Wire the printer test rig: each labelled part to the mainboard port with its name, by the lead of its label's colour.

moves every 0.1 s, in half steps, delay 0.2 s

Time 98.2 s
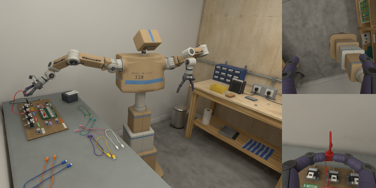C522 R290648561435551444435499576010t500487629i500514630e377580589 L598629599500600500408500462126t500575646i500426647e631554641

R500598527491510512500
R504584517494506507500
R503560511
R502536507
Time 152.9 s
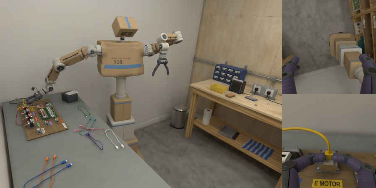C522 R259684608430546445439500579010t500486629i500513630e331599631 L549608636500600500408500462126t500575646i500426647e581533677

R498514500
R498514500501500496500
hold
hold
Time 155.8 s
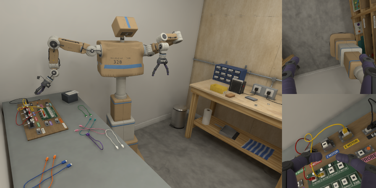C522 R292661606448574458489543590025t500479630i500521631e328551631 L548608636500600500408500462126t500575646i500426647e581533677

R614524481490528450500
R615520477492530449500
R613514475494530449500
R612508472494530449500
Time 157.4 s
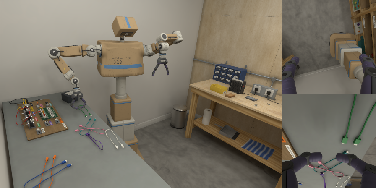C522 R384686596522593469583499555025t500479630i500521631e330581621 L548608636500600500408500462126t500575646i500426647e581533678

R518526509
R505512503
hold
hold
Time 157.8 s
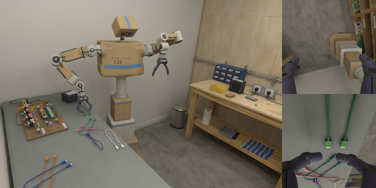C522 R391693599525593471585494552025t500479630i500521631e332588619 L548608636500600500408500462126t500575646i500426647e581533678

hold
hold
hold
R500496502
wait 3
R498520501505500497500
R494540500510498494500
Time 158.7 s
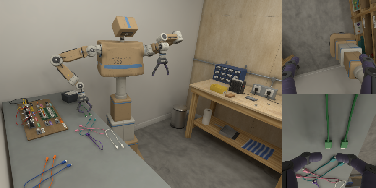C522 R391694598525593471585494552025t500479630i500521631e332588619 L548608636500600500408500462126t500575646i500426647e581533678

R496538501508498494500
R500524502
R501512504
R499506504
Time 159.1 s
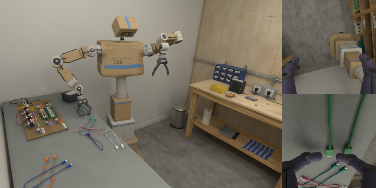C522 R391700598528593476584488552025t500479630i500521631e334592619 L548608636500600500408500462126t500575646i500426647e581533678

R496502501497500503500
R494500499496500507500
R492498498496500507500
R493498496496500507500
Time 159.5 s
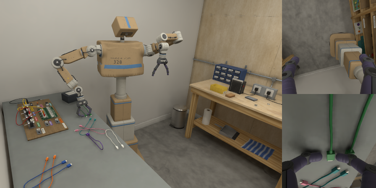C522 R390702598527593475584490553025t500479630i500521631e334593619 L548608636500600500408500462126t500575646i500426647e581533678

R490498498494500507500
R492498498494500507500
R490498498496500507500
R493500496496500507500
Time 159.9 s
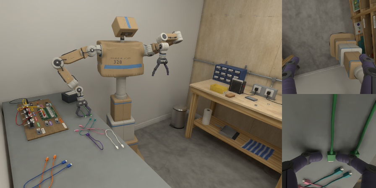C522 R388702597522593472585496553025t500479630i500521631e334594619 L548608636500600500408500462126t500575646i500426647e581533678

hold
R500498502
hold
hold
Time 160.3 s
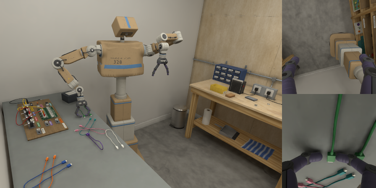C522 R387703596519594470585500553025t500479630i500521631e334594619 L548608636500600500408500462126t500575646i500426647e581533678

Rt500506500i500495500
hold
Rt500505500i500495500
Rt500503500i500495500
Rt500502500i500495500
Rt500500498i500495497
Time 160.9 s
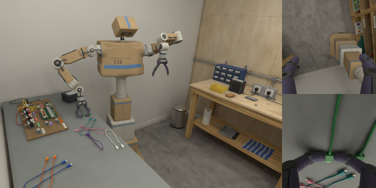C522 R387703596519594470585500553014t500485630i500516631e334594619 L548608636500600500408500462126t500575646i500426647e581533678

Rt500507494i500486491
Rt500513491i500479485
Rt500515491i500478485
Rt500513493i500481489
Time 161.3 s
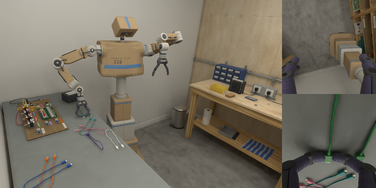C522 R387703596518594470585500553011t500485629i500513629e334594619 L548608636500600500408500462126t500575646i500426647e581533678

Rt500509496i500486493
Rt500506497i500489495
hold
hold
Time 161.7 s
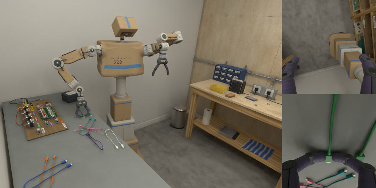C522 R387703596519594470585500553010t500486629i500513630e334594619 L548608636500600500408500462126t500575646i500426647e581533678

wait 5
R500486502
R500472500500498500500
R496448493499492498500
R493428486499486496500
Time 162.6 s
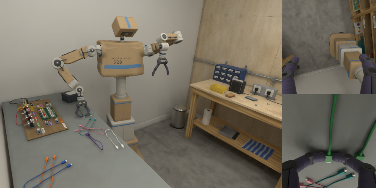C522 R386701596519594470585500553011t500486629i500513630e333592619 L548608636500600500408500462126t500575646i500426647e581533678

R489408477498476493500
R485394468498470491500t500508495i500486492
R484388465498464491500t500510494i500484490
R485384468498464491500t500511493i500482489
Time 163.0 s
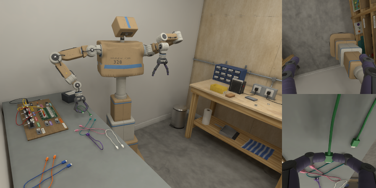C522 R385686592525592472577498563011t500486629i500513630e329576621 L548608636500600500408500462126t500575646i500426647e581533678

R486384472498464493500t500513492i500479487e490424541
R487384476498466493500t500514491i500477485
R490382481498466493500t500515490i500476483
R495384488500468494500
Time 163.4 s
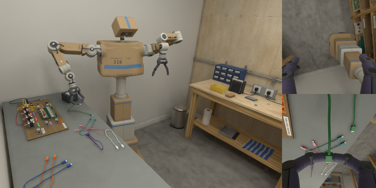C522 R382662585537590478559496581010t500486629i500513630e326558630 L548608636500600500408500462126t500575646i500426647e581533678

R500380494499468496500
R502382500499470496500
R506382510499470496500
R508380516499472496500
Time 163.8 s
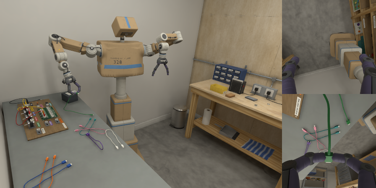C522 R381638583544589486539495592010t500486629i500513630e327547637 L548608636500600500408500462126t500575646i500426647e581533678

R511382523497472497500
R514384528497474497500
R516386535497474497500
R518392537498476500500
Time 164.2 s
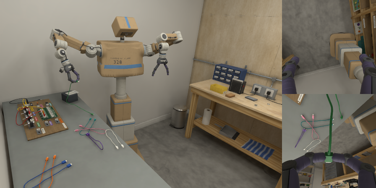C522 R382614586547588493520497598010t500486629i500513630e330538645 L548608636500600500408500462126t500575646i500426647e581533678

R518406537498480500500
R517418533496484499500
R511442521499488498500
R507462514
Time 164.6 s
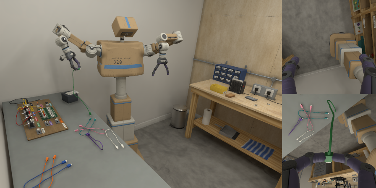C522 R385593594547588498505499600010t500486629i500513630e334530653 L548608636500600500408500462126t500575646i500426647e581533677

hold
R501494502
hold
hold
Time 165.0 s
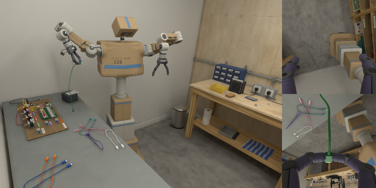C522 R386587596548588500502499600010t500486629i500513630e335528654 L548608636500600500408500462126t500575646i500426647e581533677

hold
hold
hold
R501498504
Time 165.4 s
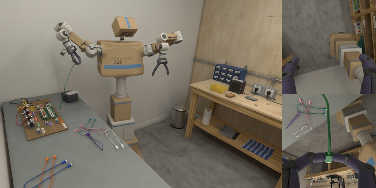C522 R386587596548588500501499600010t500486629i500513630e335528654 L548608636500600500408500462126t500575646i500426647e581533678

hold
R501498504498500501500
hold
hold
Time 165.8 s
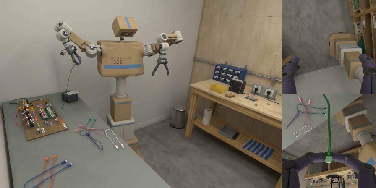C522 R386587596548588500501499600010t500486629i500513630e335528654 L548608636500600500408500462126t500575646i500426647e581533678

hold
B499501492
B498503477
B497505459
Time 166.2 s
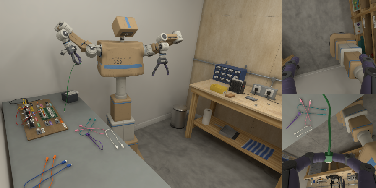C522 R386587596548588499502500600010t500486629i500513630e335528655 L548608636500600500408500462126t500575646i500426647e581533677

Rt500514491i500478485 B497507446
Rt500511494i500482489 B496508436
Rt500507496i500488493 B496509431
Rt500506497i500489494 B496509433
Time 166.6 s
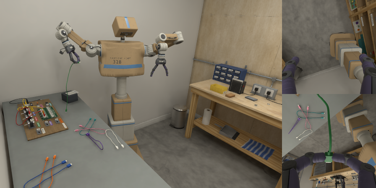C522 R377587608547588493514500599010t500486629i500513630e334528676 L543608627500600500404500474126t500575646i500426647e581533661

B496508440
B496506453
B498504469
R501498502 B499502487
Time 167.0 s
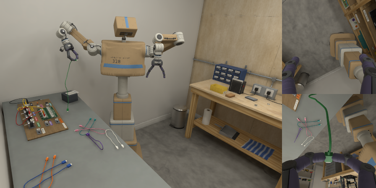C522 R368587627545588485532500595011t500486630i500513630e337528700 L534608615500600500400500492126t500575646i500426647e578533643

hold
hold
hold
hold
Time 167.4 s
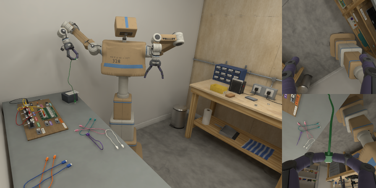C522 R366587630545588483536500593011t500486630i500513630e338528703 L532608613500600500400500496126t500575646i500426647e577533640

R501498502
R501502494502504499500
R499510481505512497500
R494524457508524494500
